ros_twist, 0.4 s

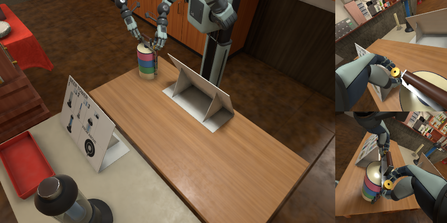R 518 -15 253, -35 11 -93, 27 96 1, 32, tips 12 17 104, 20 62 105, 5 62 105, -8 34 55. L 473 128 252, 39 -2 -92, -13 -99 -3, 32, tips 13 -17 105, 20 -62 105, 5 -61 105, -8 -34 55. Base. Camera 929 1106 979, -31 -55 -77, -89 46 2

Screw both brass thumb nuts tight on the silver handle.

right_twist: {linear: {x: 0.003, y: 0.004, z: -0.002}, angular: {x: 0.00, y: 0.00, z: 0.00}}
right_gripper: {position: 0.033}
right_thumb: {thumb_x: 0.000, thumb_y: 0.000, thumb_z: 0.000}
right_index: {index_x: 0.000, index_y: 0.000, index_z: 0.000}
right_middle: {middle_x: 0.000, middle_y: 0.000, middle_z: 0.000}
right_ring: {ring_x: 0.000, ring_y: 0.000, ring_z: 0.000}
left_twist: {linear: {x: 0.000, y: 0.000, z: 0.000}, angular: {x: 0.00, y: 0.00, z: 0.00}}
left_gripper: {position: 0.032}
left_thumb: {thumb_x: 0.000, thumb_y: 0.000, thumb_z: 0.000}
left_index: {index_x: 0.000, index_y: 0.000, index_z: 0.000}
left_middle: {middle_x: 0.000, middle_y: 0.000, middle_z: 0.000}
left_ring: {ring_x: 0.000, ring_y: 0.000, ring_z: 0.000}
cmd_vel: {linear: {x: 0.000, y: 0.000}, angular: {z: 0.000}}
